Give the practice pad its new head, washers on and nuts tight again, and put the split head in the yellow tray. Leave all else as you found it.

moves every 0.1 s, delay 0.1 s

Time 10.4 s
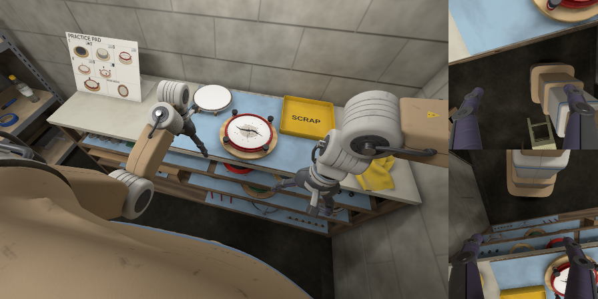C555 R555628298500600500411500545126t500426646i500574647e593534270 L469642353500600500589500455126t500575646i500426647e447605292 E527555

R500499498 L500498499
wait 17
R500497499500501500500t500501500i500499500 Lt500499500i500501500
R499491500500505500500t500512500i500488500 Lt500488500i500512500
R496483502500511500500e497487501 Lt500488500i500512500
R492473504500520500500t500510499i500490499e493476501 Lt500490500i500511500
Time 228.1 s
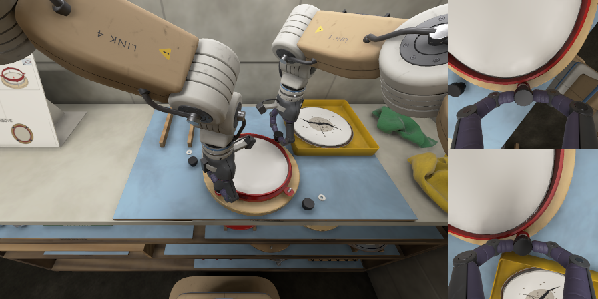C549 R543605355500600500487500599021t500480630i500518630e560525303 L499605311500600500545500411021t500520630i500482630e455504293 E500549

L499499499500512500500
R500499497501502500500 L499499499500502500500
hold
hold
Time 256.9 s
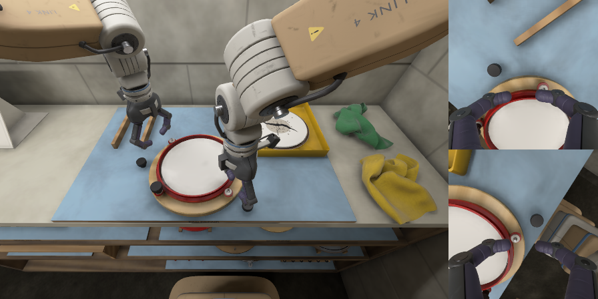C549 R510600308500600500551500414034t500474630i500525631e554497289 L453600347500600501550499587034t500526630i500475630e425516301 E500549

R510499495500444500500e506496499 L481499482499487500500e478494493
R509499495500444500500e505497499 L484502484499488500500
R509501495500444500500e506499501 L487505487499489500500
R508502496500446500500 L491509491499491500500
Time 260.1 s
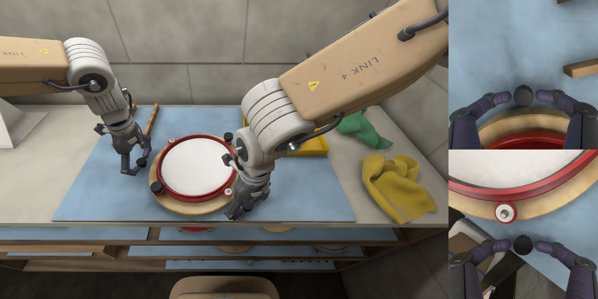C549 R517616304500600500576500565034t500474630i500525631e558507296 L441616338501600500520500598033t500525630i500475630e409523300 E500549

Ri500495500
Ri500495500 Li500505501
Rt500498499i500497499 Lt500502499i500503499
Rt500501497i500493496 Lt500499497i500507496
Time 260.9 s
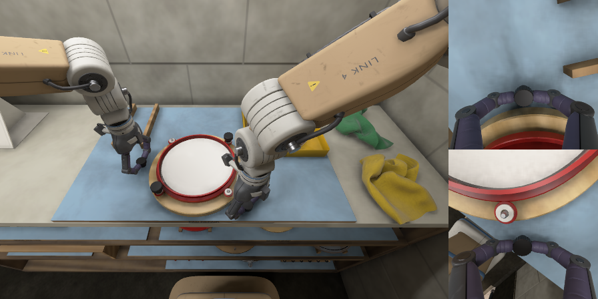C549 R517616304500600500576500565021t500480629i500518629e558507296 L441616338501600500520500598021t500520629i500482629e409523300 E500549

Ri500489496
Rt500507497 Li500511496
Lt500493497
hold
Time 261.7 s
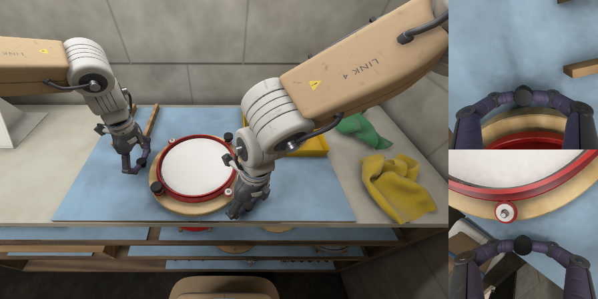C549 R517616304500600500576500565021t500480630i500518630e559510298 L441616338500600500520500598021t500519629i500482630e409523300 E500549

R500493499e505502502 L501482498500494500500
R501491499500499500500e504499500 L501472498500490500500
R501488499500498500500 L501465499500485500500
R501485499500498500500 L504464502500476500500e508479496
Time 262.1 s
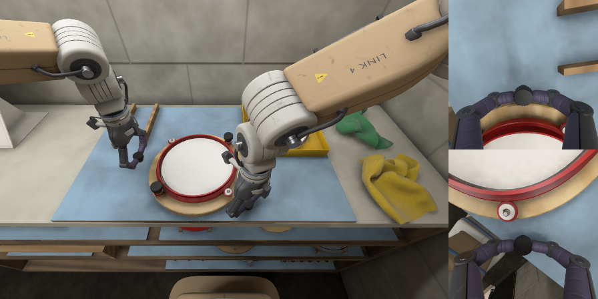C549 R517613304500600500576500566021t500480630i500518630e562511298 L441607338500600500509500600021t500519629i500482630e409520299 E500549

R501482499500498500500 L507468504500466500500e517477498
R501480499500498500500 L510479506500455501500e520486501
R501478499500497500500 L511490507499446501500e520496504
R499477500500497500500 L512497508499443500500e520502506
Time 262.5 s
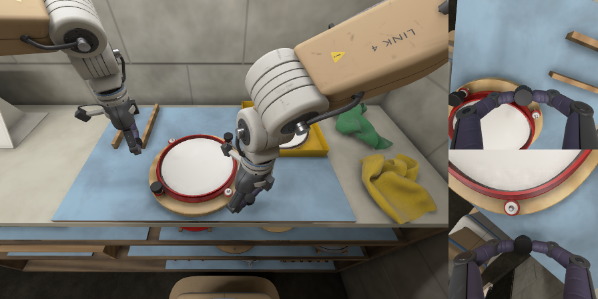C549 R517606304500600500573500568021t500480630i500518630e563506297 L444597340500600500454500589021t500519629i500482630e413512297 E500549

R498477500500496500500 L513498508500441500500e520504506
R495482501500491500500 L513499509501441500500e520503505
R492488503500485500500 L514499509501442500500e521506506
R489493505500480500500 L514498509500442500500e522508506
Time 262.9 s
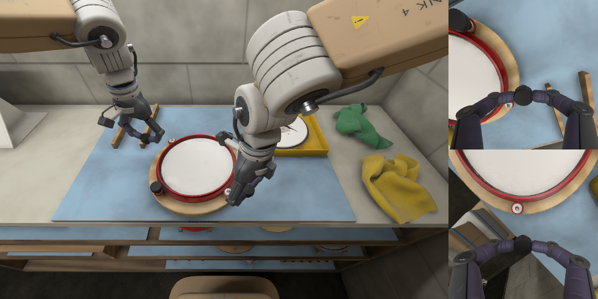C549 R516598305500600500568500573021t500480630i500518630e564500293 L449596344500600500406500533021t500519629i500482630e421512299 E500549

R488496506500478500500 L513499508500442500500e523506505
R488498505500478500500 L513499508501442500500e523506504
R489499505500480500500 L513499509501442500500e524509504
R490499504500483500500 L513499509501442500500e525509503
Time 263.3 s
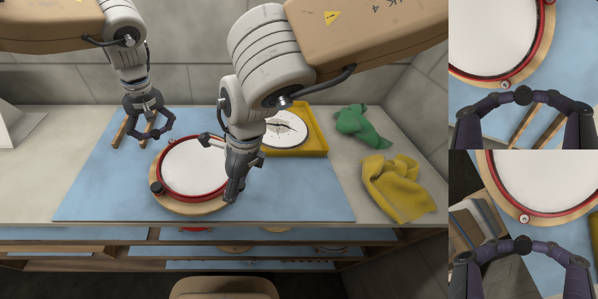C549 R511597307500600500542500591021t500480630i500518630e558499292 L454597348500600499413500451021t500519629i500482630e429514301 E500549

R491498504501486501500 L513498508501444500500e527508502
R493498503501488501500 L513499507500447500500e527509501
R495499502500491500500 L511498506501453500500e525512501
R496499501500493500500 L508498505501464500500e522512500
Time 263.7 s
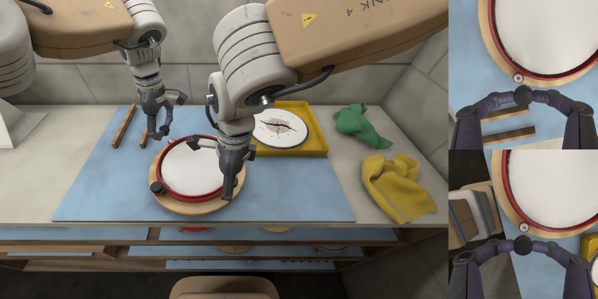C549 R507597310500600500519500598021t500480630i500518630e554499290 L460597353500600499486499401021t500519629i500482630e440517302 E500549

R497499500500495500500 L506499502501474500500e517511500
L503499500501487500500e510506499
R500499499501499500500
hold
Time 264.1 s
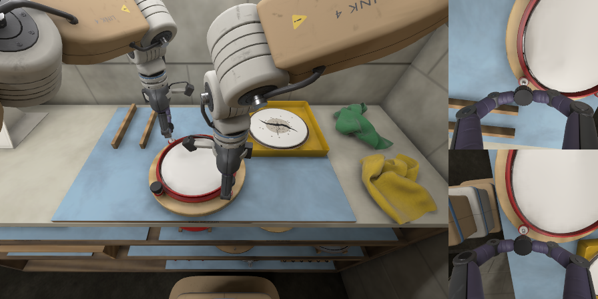C549 R505597310500600500514500599021t500480630i500518630e552499290 L462597355500600500518500402021t500519629i500482630e446520302 E500549

hold
L500499497500500500500
hold
R500503500 L499503497
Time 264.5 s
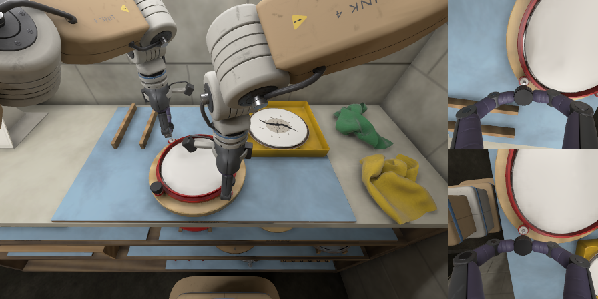C549 R505597310500600500513500599021t500480630i500518630e552499290 L462597355500600500518500402021t500519629i500482630e446520302 E500549

R500509500 L498510496i500512494
R500512500 L498513496
R500512499 L499512497
R501508498 L500508497
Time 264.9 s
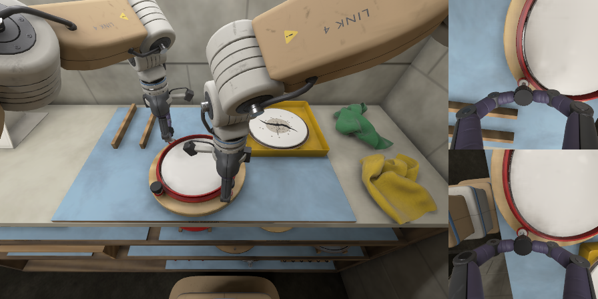C549 R505601311500600500513500599021t500480630i500518630e551501291 L462601355500600500518500402021t500519629i500482630e444522302 E500549

R501505498 L500505497
R501504499 L500503497
R501503499 L500503497
R501502499 L500502497
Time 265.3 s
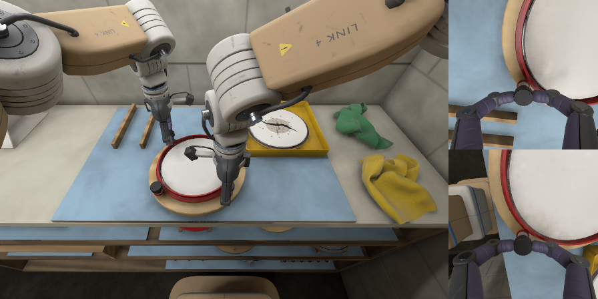C549 R505604310500600500513500599021t500480630i500518630e550504292 L462604355500600500518500402021t500519629i500482630e443524303 E500549

R500502499 L500502497
R501501499
L500500497
hold
hold
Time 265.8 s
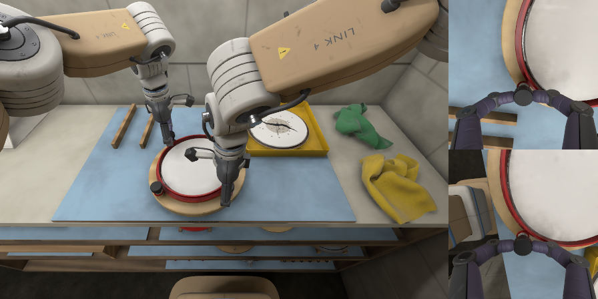C549 R505605310500600500513500599021t500481629i500518630e550504292 L462605355500600500518500402021t500519629i500482630e443525303 E500549

R501500499499508500500 L500499497500508500500
R501500499499518500500 L500499497500518500500
R501500499500528500500 L500500498500528500500t500494498
R501500499501538500500 L500499497500537500500
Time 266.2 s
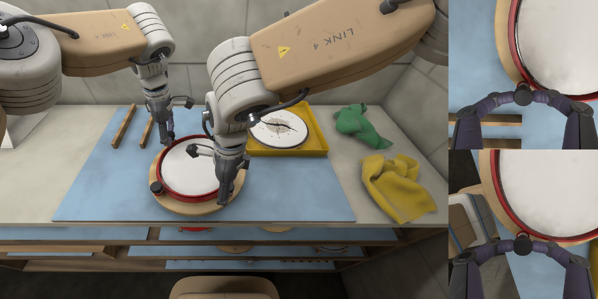C549 R505605310500600499525501597021t500480629i500518630e550505293 L462605355500600500506500400021t500519629i500482630e443524303 E500549

R501500499500548500500 L500499497500547500500
R501500499500555500500 L501500497500554500500e502498499
R501500499500557500500 L501500497500557500500e504500499
R501500499500558500500 L501500497500559500500e504503500
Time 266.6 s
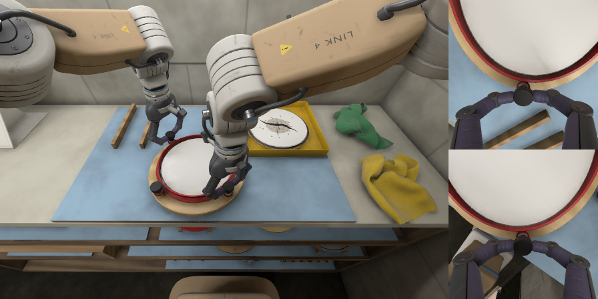C549 R505605310500600500585500553021t500480629i500518630e552509295 L462605355500600500436500423021t500519629i500482629e442521303 E500549

R501500498500560500500 L501500497500559500500e503505501
R501500498500559500500 L501500497500558500500
R501500498500559500500 L501500497500558500500e503502500
R501500498500559500500e499506502 L501500496500559500500e503505501
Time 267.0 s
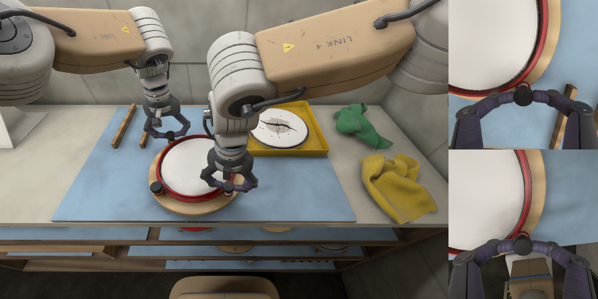C549 R505605310500600500595500470021t500480629i500518630e555514298 L462605355500600500400500499021t500519629i500482629e442521302 E500549

R501500498500558500500 L500500496500558500500e502505501
R500500498500559500500e498501500 L500500496500558500500e502504501
R500500499500559500500 L500500496500558500500e502503500
R500500499500557500500e498502500 L500500496500557500500e501502500
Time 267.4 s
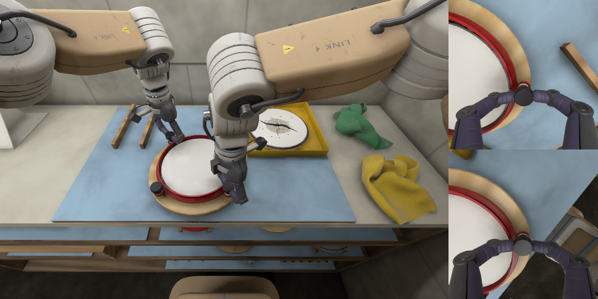C549 R505605310500600500549500413021t500481629i500518630e555516299 L462605354500600500426500568021t500520630i500482629e442522302 E500549

R500500499499558500500e498500499 L500500497500558500500e501502501
R500500499500558500500e498501500 L500500497500558500500e501503501
R500500499500557500500e498501500 L500500497500557500500e501503501
R500500499500557500500e499502500 L500500497500557500500e501503501
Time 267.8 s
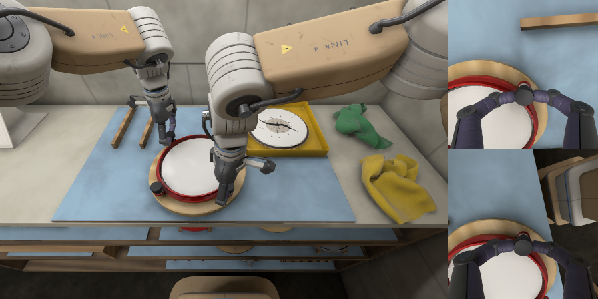C549 R505605310500600501457501410021t500481629i500518630e554516299 L462605354500600500514500599021t500520630i500483629e442521303 E500549

R500500499500558500500e498501500 L499500497500557500500e501503500
R500500499500559500500e499502500 L499500497500558500500e501503501
R500500499500558500500e499501500 L500500497500557500500e502504501
R500500500500558501500e500503501 L500500497500558500500
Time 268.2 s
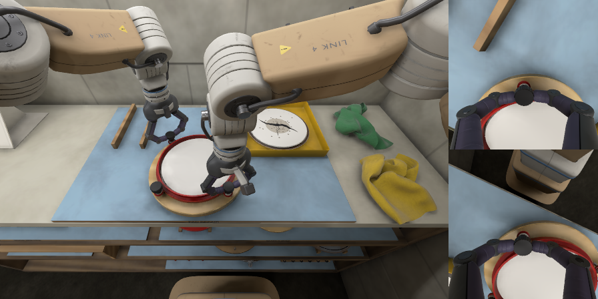C549 R505605310500600500404501474021t500481629i500518630e554516299 L462605354500600500583500555021t500520630i500483629e441521303 E500549

R500500500500557501500e500503501 L500500497500558500500e503503500
R500500500499558500500e499501500 L500500498500558500500
R501500500499559500500e500503501 L500500498500558500500
R501500500500555500500 L500500498500554500500
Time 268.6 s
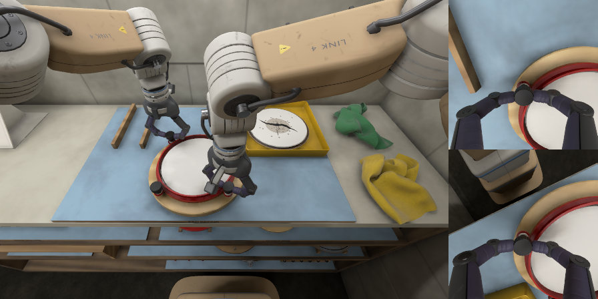C549 R505605310500600499417501555021t500480629i500518630e554516299 L462605355500600500596500473021t500520630i500483629e441520302 E500549

R501500500500534500500 L500500497500533500500
R501500499500513500500 L500500497500513500500
hold
hold
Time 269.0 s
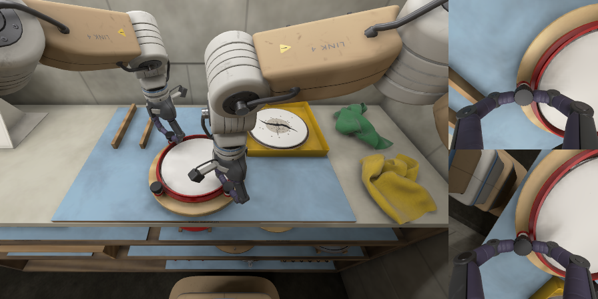C549 R505605310500600499446500584021t500480629i500518630e555518299 L462605354500600500577500437021t500520629i500482629e441517302 E500549

R501499500500497500500t500505498i500491496 L500498497500496500500t500495498i500508496
R501498500500492500500t500502499i500497499 L501497497500491500500t500498499i500503499
R501498499501484500500t500499500i500501500 L501497497501484500500t500501500i500499500
R501498499501475500500t500497500i500503500e499492497 L500498498501475500500t500503500i500498500
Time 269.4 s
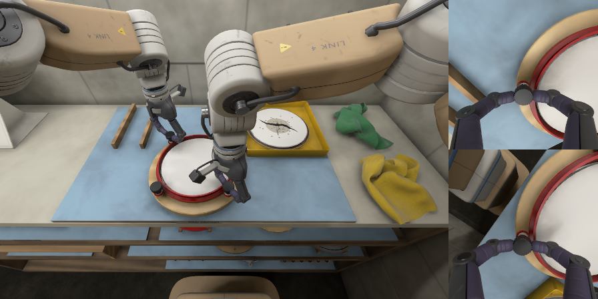C549 R505605310500600499439501579022t500479630i500518630e555517299 L462605354500600500582500443022t500520630i500481630e442517301 E500549

R501498499500460500500t500497500i500503500 L500498498500459500500t500503500i500498500e504516504
R500499499500447500500 L500499498500446500500
R501499499500441500500i500502500 L500499497500441500500
R501499498500440500500i500502500 L500499497500441501500i500499500
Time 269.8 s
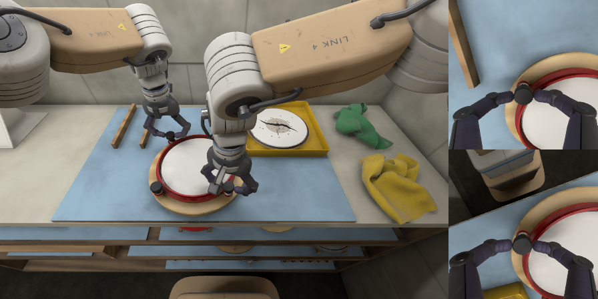C549 R505605310500600500404500527028t500476630i500521630e554513298 L462604354501600500600499505028t500523630i500479630e441521303 E500549

R501498498500441500500e496488493 L500499497500441501500i500499500e508506502
R501499498500441500500 L501499496500441500500i500498500
R500499498500441500500 L500498497500441500500e504502500
R500499499500439500500 L500499497500439500500e505502499
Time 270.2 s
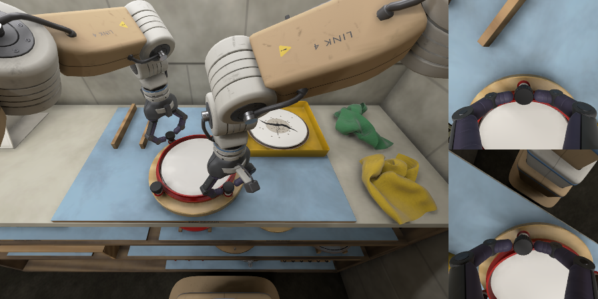C549 R505605310500600500418500443030t500476630i500523630e552508295 L462604354500600500560500580029t500524630i500477630e442524303 E500549

R501498499500440500500 L501499497500441500500e503501500
R501498498500441500500e498494496 L501499497500441500500e504502500
R501499498500440500500e500500500 L500499498500439500500e505504500
R501499499500441501500e501501501 L500499498500441500500e505504500
